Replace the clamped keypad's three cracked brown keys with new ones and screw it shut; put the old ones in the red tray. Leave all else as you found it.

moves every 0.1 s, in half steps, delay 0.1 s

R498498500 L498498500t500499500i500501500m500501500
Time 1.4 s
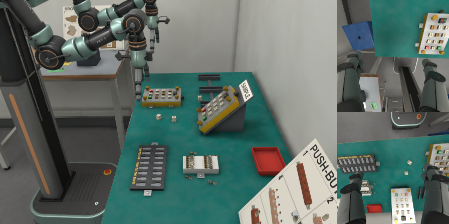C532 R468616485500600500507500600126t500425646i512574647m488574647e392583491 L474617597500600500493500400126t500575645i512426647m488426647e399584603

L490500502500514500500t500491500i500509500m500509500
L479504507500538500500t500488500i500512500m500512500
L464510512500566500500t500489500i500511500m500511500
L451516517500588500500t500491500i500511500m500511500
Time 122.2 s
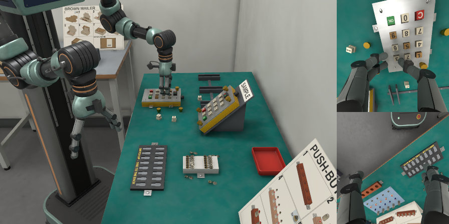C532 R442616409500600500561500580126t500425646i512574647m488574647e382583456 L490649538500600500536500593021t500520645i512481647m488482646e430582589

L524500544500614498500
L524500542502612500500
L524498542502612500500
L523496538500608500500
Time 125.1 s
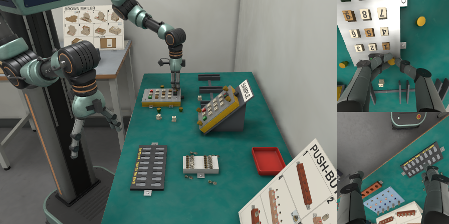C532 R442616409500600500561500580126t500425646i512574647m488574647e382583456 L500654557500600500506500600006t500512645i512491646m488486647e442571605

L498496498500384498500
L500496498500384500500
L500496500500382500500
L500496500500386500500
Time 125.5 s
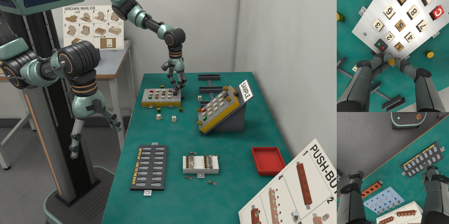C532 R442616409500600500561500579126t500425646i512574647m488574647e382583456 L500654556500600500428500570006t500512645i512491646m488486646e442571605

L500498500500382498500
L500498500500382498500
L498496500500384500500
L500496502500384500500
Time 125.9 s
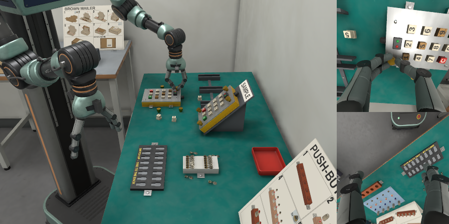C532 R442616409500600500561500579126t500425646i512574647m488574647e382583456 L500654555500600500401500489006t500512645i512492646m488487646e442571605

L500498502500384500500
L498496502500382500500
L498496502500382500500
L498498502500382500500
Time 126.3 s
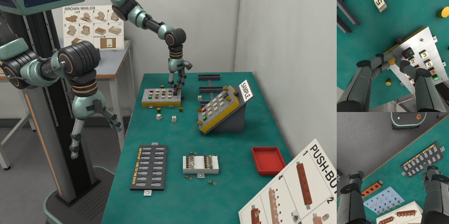C532 R442616409500600500561500579126t500425646i512574647m488574647e382583456 L501654555500600499444500417006t500512645i512491646m488487647e442572605

L497498503500384500500
L497496503500384500500i500505498
L497496503500386502500
L496498501500418502500
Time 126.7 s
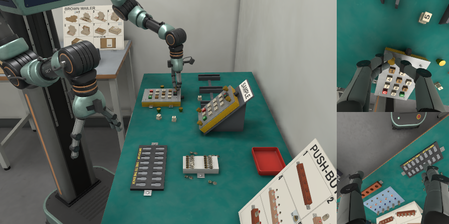C532 R442616409500600500561500580126t500425646i512574647m488574647e382583456 L501654555500600499527499404006t500513645i512491646m488487647e442571605

L496498501500464500500
hold
hold
Lt500493497i500503499m500507497
L494496499502510500500t500498500i500501500m500502500
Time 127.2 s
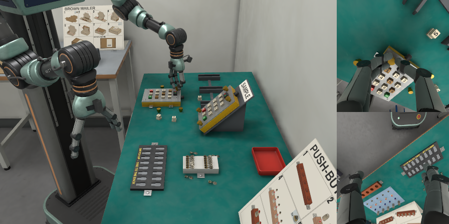C532 R442616409500600500561500580126t500425646i512574647m488574647e382583456 L501654556500600499552499414006t500513645i512491646m488487647e443571605

L494496499502550500500t500501500i500499500m500499500
L493496497500594500500t500502500i500498500m500497500
L494494499500614500500t500503500i500496500m500496500
L494494499500618500500t500503500m500496500
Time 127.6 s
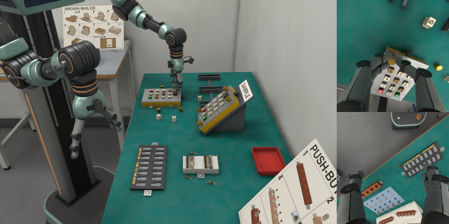C532 R442616409500600500561500580126t500425646i512574647m488574647e382583456 L501653555500600500518500402010t500515646i512490647m488485647e442572604

L494496499500614500500t500503499i500497499m500498500
L496498501500612500500i500499499
L496498501500614500500
L496498501500612500500i500499500
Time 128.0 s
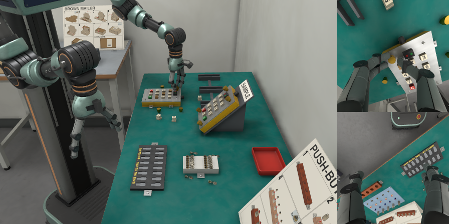C532 R442616409500600500561500580126t500425646i512574647m488574647e382583456 L500653555500600500437500422017t500518645i512486646m488482647e442571605

L496498501500612500500i500497501
L497498503500614500500
L498496502500610500500t500500501
L498496502500614500500
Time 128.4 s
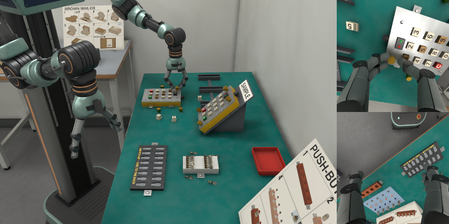C532 R442616409500600500561500580126t500425646i512574647m488574647e382583456 L500653556500600500400500495018t500518645i512484646m488482647e442571605

L498498502500610498500i500499500
L498498502500612498500
L500498502500612500500
L500498502500610500500
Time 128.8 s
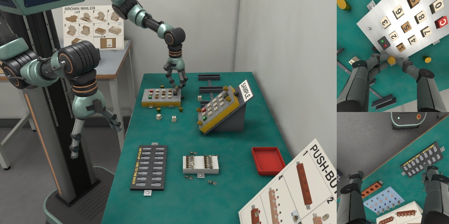C532 R442616409500600500561500580126t500425646i512574647m488574647e382583456 L500653556500600500430500572019t500518646i512483647m488482647e442570606

L500498502500612500500
L500498500502614500500
L500498500502612500500
L500498500500610500500
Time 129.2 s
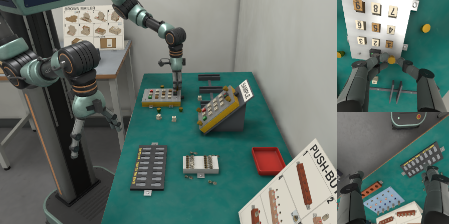C532 R442616409500600500561500580126t500425646i512574647m488574647e382583456 L500653557500600500507500600019t500518646i512483647m488482647e443571606

L500498500500610500500
L500498498500610500500
L500498498500612500500
L500498498500614500500
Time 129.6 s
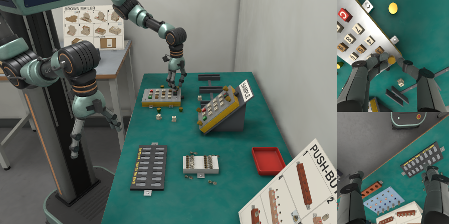C532 R442616409500600500561500580126t500425646i512574647m488574647e382583456 L501653556500600500578500562019t500518646i512483647m488482647e443571605

L498500498500612498500
L498502498500612498500
L498502498500608500500
L498500498500570500500
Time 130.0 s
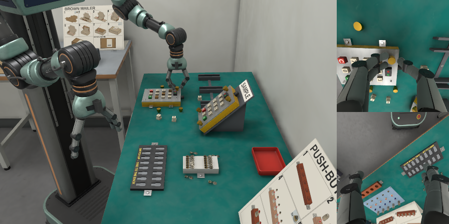C532 R442616409500600500561500580126t500425646i512574647m488574647e382583456 L501653556500600500599500483019t500518646i512483647m488482647e443571605

L498498498500528500500
hold
hold
Lt500496500i500503500m500504500
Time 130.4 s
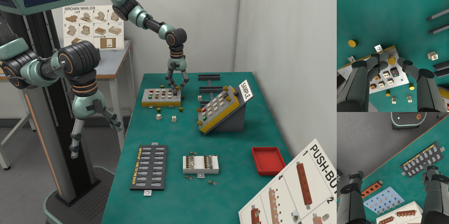C532 R442616409500600500561500580126t500425646i512574647m488574647e382583456 L501654556500600500588500453019t500518646i512483647m488482647e443571604

L496498499t500494500i500505500m500505500
L496498499500498500500m500505500
L498498500500496500500t500494500i500505500m500506500
L498498500500492500500t500500499i500505500m500506500
L498498500500482500500t500497498i500501499m500502499
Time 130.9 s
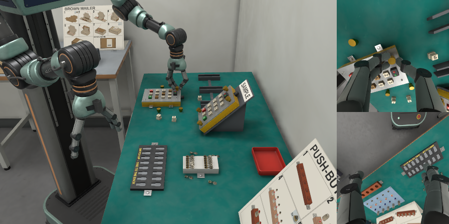C532 R442616409500600500561500580126t500425646i512574647m488574647e382583456 L501654556500600500589500454010t500514646i512487647m488486647e443572604

L498498500500446500500t500494497i500503498m500504498
L498498502500406500500t500489496i500505497m500505497
L498498502500388500500i500506498m500506497
L497498503500390500500
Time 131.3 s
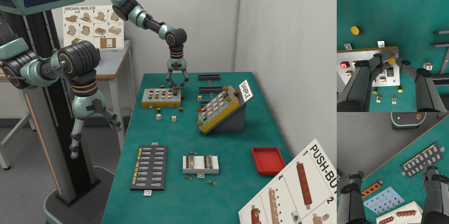C532 R442616409500600500561500580126t500425646i512574647m488574647e382583456 L501654556500600500600500504008t500513645i512488646m488488647e443571605

L495496503500390500500i500506498
L494496501500390500500
L494498501500390500500
L494498501500390500500
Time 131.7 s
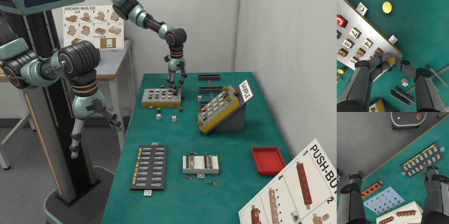C532 R442616409500600500561500580126t500425646i512574647m488574647e382583456 L501654556500600500572500569008t500513645i512488646m488488646e443571605

L494496499500386500500
L494496499500390500500
L496498499500388500500
L496498499500386500500
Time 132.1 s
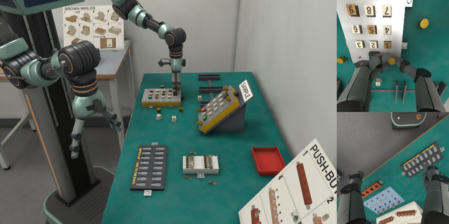C532 R442616409500600500561500580126t500425646i512574647m488574647e382583456 L500654557500600500498500600008t500513645i512488646m488488646e442571606

L495496497500384500500
L495496497500384500500
L497498497500384500500
L497498497500384500500
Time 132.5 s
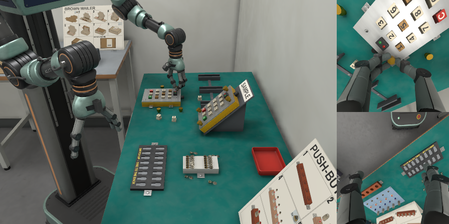C532 R442616409500600500561500580126t500425646i512574647m488574647e382583456 L500654556500600500422500563008t500513645i512488646m488488646e442571605

L497496497500382500500
L499496496500384498500
L500498498500382498500
L500498498500384500500
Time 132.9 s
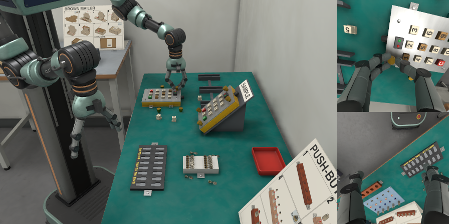C532 R442616409500600500561500580126t500425646i512574647m488574647e382583456 L500654556500600500404500471008t500513645i512488646m488488646e442572605

L500496498500382500500
L500498500500380500500
L500498500500384500500
L500496500500384500500
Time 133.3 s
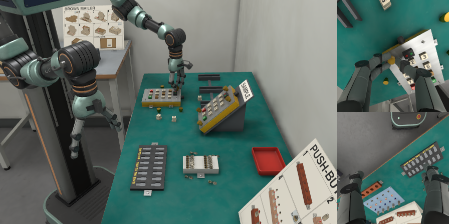C532 R442616409500600500561500580126t500425646i512574647m488574647e382583456 L500654555500600500451500413008t500513645i512488646m488488646e442572604

L500498502500382500500
L500498502500384500500
L498496502500416500500
L498498502500462500500
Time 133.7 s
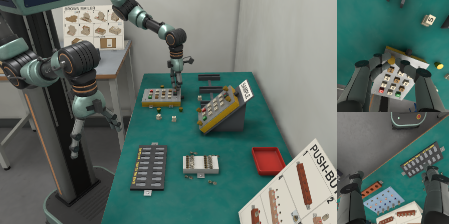C532 R442616409500600500561500579126t500425646i512574647m488574647e382583456 L501654555500600500537500407008t500513645i512488646m488488646e442572604

hold
hold
Lt500494498i500505499m500504499
L498498500500510500500t500498500i500501500m500501500
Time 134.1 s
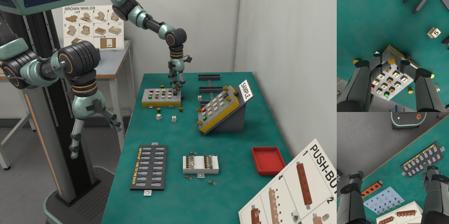C532 R442616409500600500561500579126t500425646i512574647m488574647e382583456 L501654555500600500552500415008t500513646i512488646m488488646e443572604

L496496501500550500500t500501500i500499500m500499500
L496496499500594500500t500502500i500498500m500498500
L496496499500614498500t500503499i500496499m500496499
L496494499500618498500t500503500m500496500
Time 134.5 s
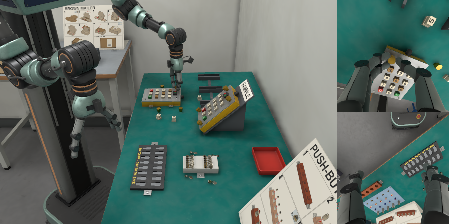C532 R442616409500600500561500580126t500425646i512574647m488574647e382583456 L501653555500600500519500402011t500515646i512486647m488487647e442572604

L496496501500616500500t500503500i500497500
L496498501500612500500
L496498501500610500500
L496498501500612500500
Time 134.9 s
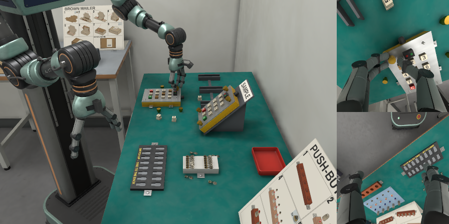C532 R442616409500600500561500580126t500425646i512574647m488574647e382583456 L500653555500600500437500422018t500518646i512483646m488483646e442571605

L496498501500612500500
L497498503500612498500
L497496503500612498500
L498496502500612500500
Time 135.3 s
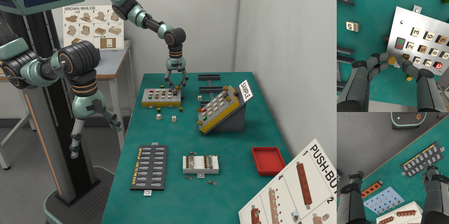C532 R442616409500600500561500580126t500425646i512574647m488574647e382583456 L500653556500600500400500495018t500518646i512483647m488483646e442571605

L498498502500610500500
L500498502500614500500
L500498502502612500500
L500498502502612500500
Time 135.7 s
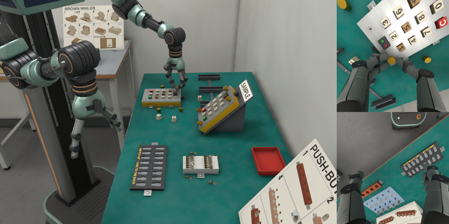C532 R442616409500600500561500580126t500425646i512574647m488574647e382583456 L500653556500600500430500571018t500518646i512483647m488483646e442571606

L498498500500610500500
L500498500500610500500
L500498500500612500500
L500498500500610500500
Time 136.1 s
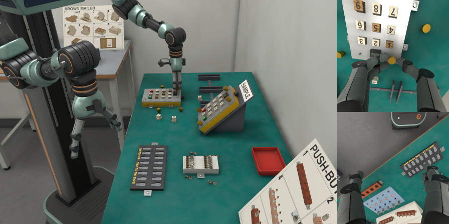C532 R442616409500600500561500580126t500425646i512574647m488574647e382583456 L500653557500600500507500600018t500518646i512483647m488483646e443571606

L500498500500612500500
L500498498500612500500
L498498498500612500500
L498498498500614500500
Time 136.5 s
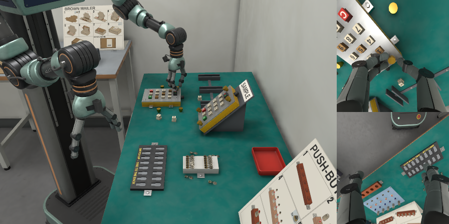C532 R442616409500600500561500580126t500425646i512574647m488574647e382583456 L501653556500600500578500562018t500518646i512483647m488483646e443571605

L498500498500612500500
L500502498500612498500
L498502498500604498500
L498500498500570500500
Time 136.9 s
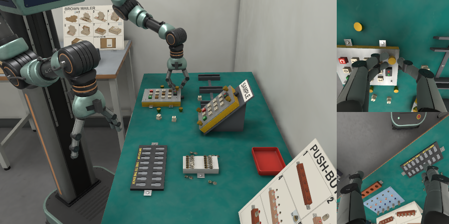C532 R442616409500600500561500580126t500425646i512574647m488574647e382583456 L501653556500600500598500483018t500518646i512483647m488483646e443571605

hold
L498498498500504500500
hold
Lt500495499i500503500m500503500
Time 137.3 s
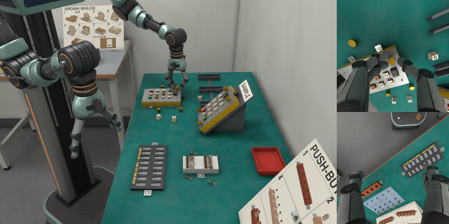C532 R442616409500600500561500580126t500425646i512574647m488574647e382583456 L501654556500600500588500453018t500518646i512483647m488483646e443572604

Lt500494499i500505500m500505500
Lt500494500
L498498500500498500500t500500501i500505500m500505500
L498498500500496500500t500501500i500505500m500501500
L498498500500494500500t500497498i500501499m500502499
